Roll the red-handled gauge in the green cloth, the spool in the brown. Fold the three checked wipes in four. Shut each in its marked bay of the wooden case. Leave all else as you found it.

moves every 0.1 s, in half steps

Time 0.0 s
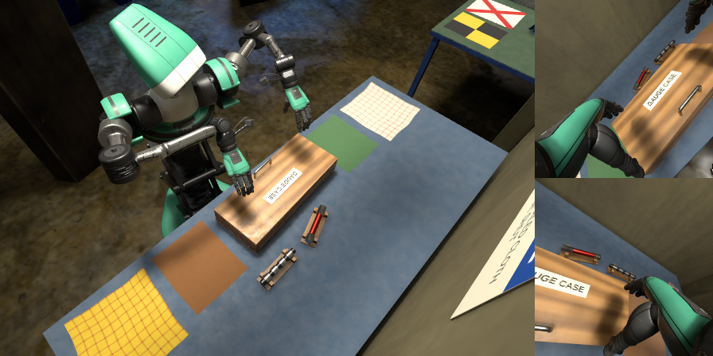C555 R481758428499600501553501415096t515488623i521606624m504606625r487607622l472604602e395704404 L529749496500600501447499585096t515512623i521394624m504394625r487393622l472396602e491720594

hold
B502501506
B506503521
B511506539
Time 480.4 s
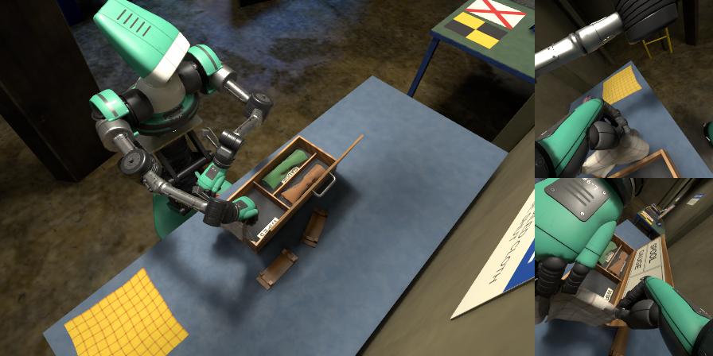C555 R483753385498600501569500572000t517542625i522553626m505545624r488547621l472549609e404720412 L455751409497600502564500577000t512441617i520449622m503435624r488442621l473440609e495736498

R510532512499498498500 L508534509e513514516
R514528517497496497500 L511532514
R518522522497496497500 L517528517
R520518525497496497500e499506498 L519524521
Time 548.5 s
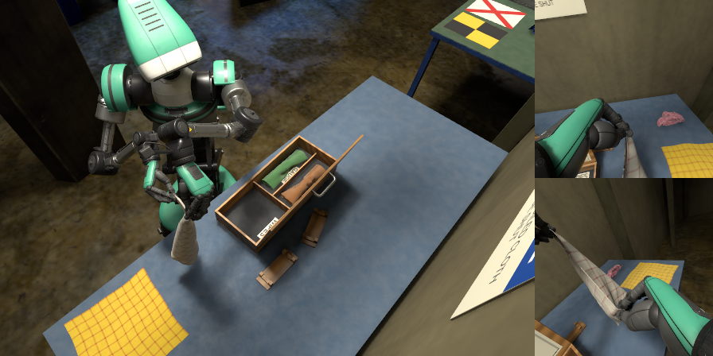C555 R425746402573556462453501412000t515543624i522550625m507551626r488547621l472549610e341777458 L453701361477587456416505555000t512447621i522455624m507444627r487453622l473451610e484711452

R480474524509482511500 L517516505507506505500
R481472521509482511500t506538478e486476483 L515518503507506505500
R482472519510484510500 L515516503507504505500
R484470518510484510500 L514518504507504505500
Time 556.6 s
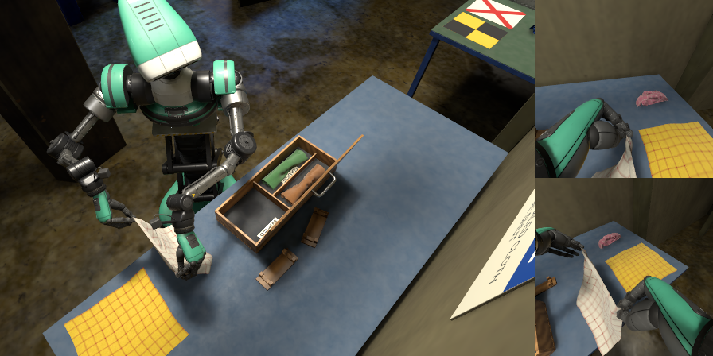C555 R391757385561578512487526404000t515544624i522551626m507551626r488547621l472549610e314755458 L439757339461580455423498563000t512447621i521456623m507444627r487453622l473451610e479739449

R471528474500504500500 L474526477487498500500
R474528475500504500500 L474528477487498500500
R474530475500504503500 L476530476490496500500
R476530476500504503500 L476532476490496500500
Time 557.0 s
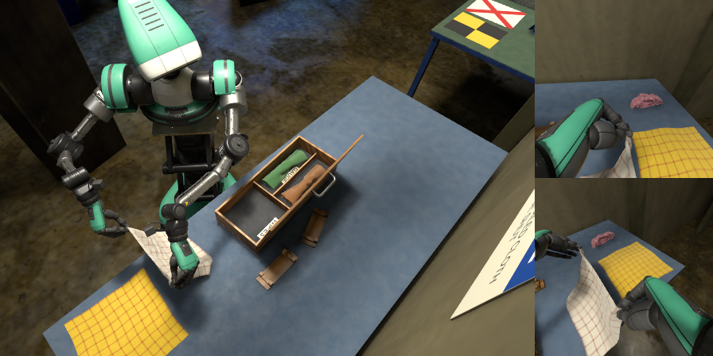C555 R385763380561579511485525405000t515543624i522551626m507551626r488547621l472549610e313757459 L434763334462577449421502562000t512447621i521456623m507444627r487453622l473451610e473741449

R477532478500504503500 L475534479490498500500
R477534478501504502500 L476536480490498500500
R478534479501504502500 L476534480490498500500e463496499
R481534479 L479534481492498499500e460490499
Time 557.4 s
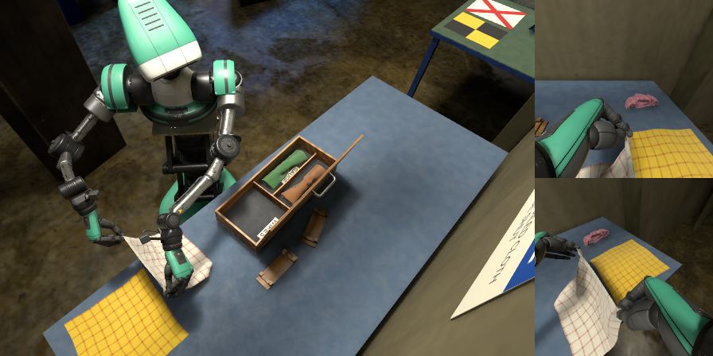C555 R381770376560579510482526405000t515543624i522551626m507551626r488547621l472549610e313758460 L429770330462574444421506561000t512447621i521456623m507444627r487453622l473451610e465742449

R482532481500504503500 L483530483492496499500e457488501
R486526486 L486526486493498501500e458494503
R488520489 L490518490493498501500e463494505
R493514495 L493514495e470496504
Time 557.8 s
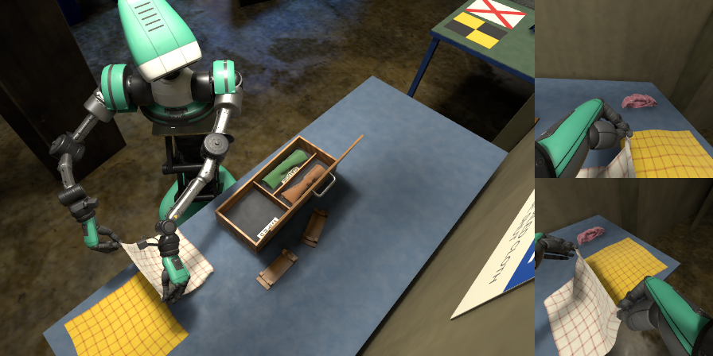C555 R378776372560580509481526405000t515543624i522551626m507551626r488547621l472549610e313759461 L426776326463570439420509559000t512447621i521456623m507444627r487453622l473451610e457740449

R497508497 L496508498e478496502
R499504498 L499504498499500498500
R499500498
hold
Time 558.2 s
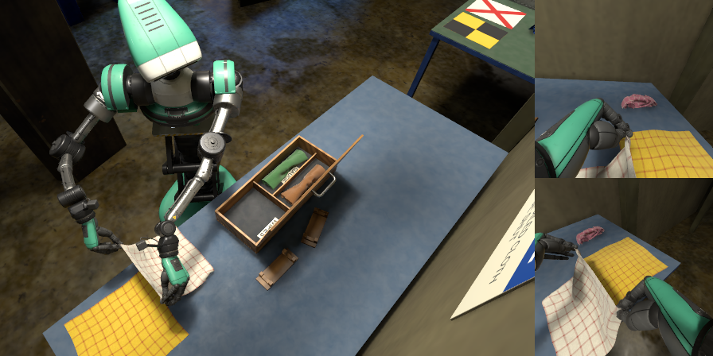C555 R377777372560580509480526405000t515543624i522551626m507551626r488547621l472549610e313760461 L426777326464570439420510559000t512447621i521456623m507444627r487453622l473451610e454740449

hold
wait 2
R503500503 L503500503
R505500506498502501500 L505500503501500502500
R509500511498502504500 L511500507504500502500
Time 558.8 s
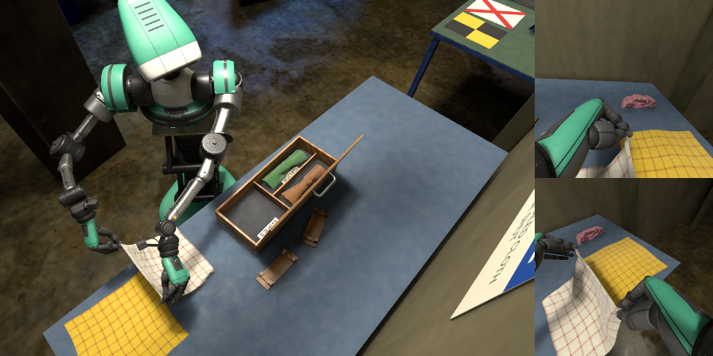C555 R378777372560580509480525405000t515543624i522551626m507551626r488547621l472549610e313760461 L426777326464570439420510559000t512447621i521456623m507444627r487453622l473451610e456740449

R513502516497502505500 L512502511507502499500e537498495
R519504523495502504500 L517504517510504500500e552498494
R523508528494502505500 L522506521511504501500
R525508531493504508500 L527504524513506500500
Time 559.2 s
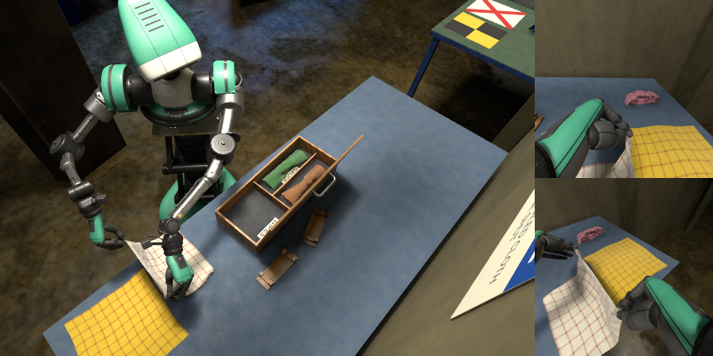C555 R381778376557582505478521405000t515543624i522551626m507551626r488547621l472549610e312761463 L429778330462574444421506561000t512447621i521456623m507444627r487453622l473451610e465740448

R526510533492504509500 L529508526514506499500
R528512534492504509500e493502511 L529510526516506500500
R529514533492502509500 L527512527514504501500
R528512531492502509500 L528512529514504501500
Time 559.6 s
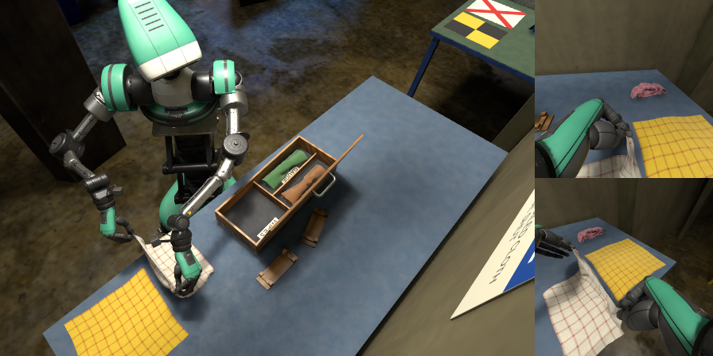C555 R387780382551586499474514404000t515543624i522551626m507551626r488547621l472549610e311762465 L434780335460579453423500564000t512447621i521456623m507444627r487453622l473451610e475741449

R529516533492502509500 L530514527515504503500
R529516533492502509500 L529516526517504502500
R528518531492502509500 L529518526517504502500
R527518530492502509500 L527520527515504503500
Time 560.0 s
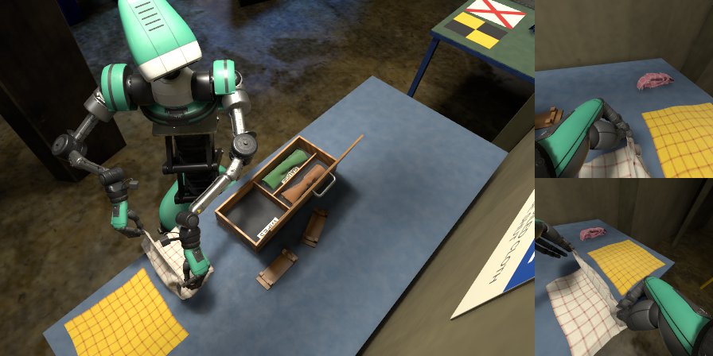C555 R392784389546589493472507404000t515543624i522550626m507551626r488547621l472549610e312764466 L440784341458583463425492566000t512447621i521456623m507444627r487453622l473451610e483742451

R527520530490502510500 L529520526515504503500
R528522529490502510500 L529522526515504503500
R528522529490502510500 L527522524515502503500
R525526528492502509500 L524524524515502503500
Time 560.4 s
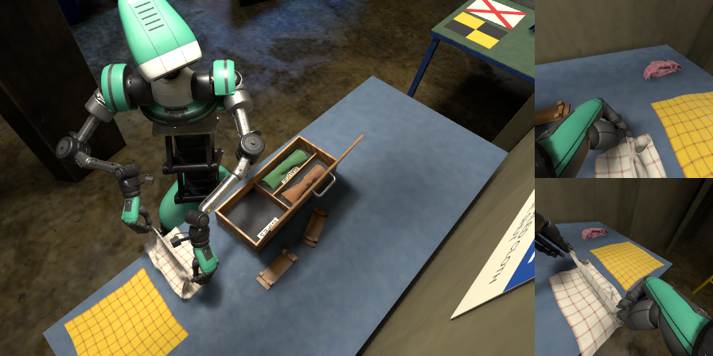C555 R398789394539591486471498404000t515543624i522550626m507551626r488547621l472549610e314768466 L445788347456585472427483566000t512447621i521456623m507444627r487453622l473451610e489744453

R525528528492502509500 L524526524515502506500
R524528527493502511500 L523528522515502506500
R526528525492502512500 L525530521515500506500
R523530525490502510500 L522530521515500506500
